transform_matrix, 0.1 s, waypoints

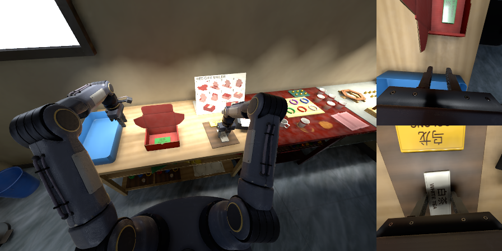R 545 -337 24, 0 0 -100, 5 -100 0, 52. L 594 283 203, 0 -5 -100, -100 -1 0, 30. Base. Head -9 49. Camera 51 -12 742, 65 -10 -75, -15 -99 0
right matrix: 0.999 0.046 0.000 0.545 0.046 -0.999 0.000 -0.337 0.000 0.000 -1.000 0.024; gripper: 0.052
left matrix: 0.005 -1.000 -0.004 0.594 -0.999 -0.005 -0.050 0.283 0.050 0.004 -0.999 0.203; gripper: 0.030
base: 0.000 0.000 0.000
head: -0.151 0.850

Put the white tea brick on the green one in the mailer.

right matrix: 0.999 0.055 0.002 0.546 0.055 -0.998 -0.003 -0.337 0.002 0.003 -1.000 0.026; gripper: 0.048
left matrix: 0.011 -1.000 -0.002 0.594 -0.999 -0.011 -0.052 0.283 0.052 0.003 -0.999 0.203
